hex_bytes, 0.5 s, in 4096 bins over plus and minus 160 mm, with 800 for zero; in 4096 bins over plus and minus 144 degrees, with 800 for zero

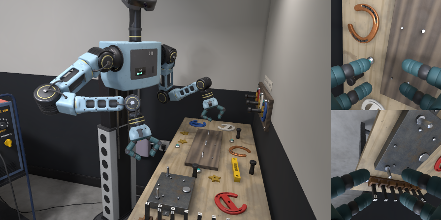R -61 463 823, 26 92 -29, 95 -20 24, 36, tips 19 -26 111, 19 26 111, -19 26 111, -19 -26 111. L 296 465 1279, 34 92 -18, -93 36 10, 36, tips 19 26 111, 19 -26 111, -19 -26 111, -19 26 111. Base. Camera 609, 1 30 95, 100 -3 0

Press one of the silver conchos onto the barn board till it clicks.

8008008008008008002848006649028009AC9048009AC90480065F904800800800800800800ACB800800800800800800800800800800800800800800800
